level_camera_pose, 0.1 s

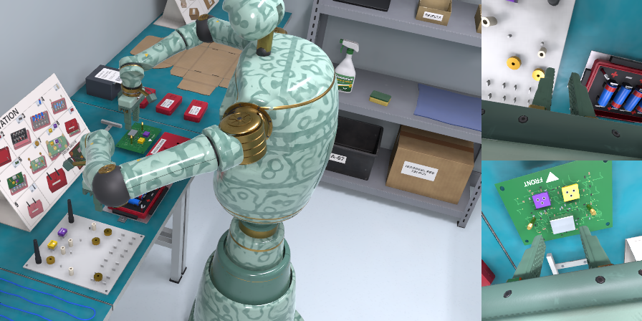R -266 1161 1671, -1 100 0, -30 0 -95, 48. L -289 1151 1236, 0 100 1, 29 0 96, 21. Base. Camera 1226, 6 61 79, 100 -10 0
R433790668499600500470500405048 L428788559500600501529500596021 B500500500

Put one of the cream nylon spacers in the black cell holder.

L424790553500600500529500596024
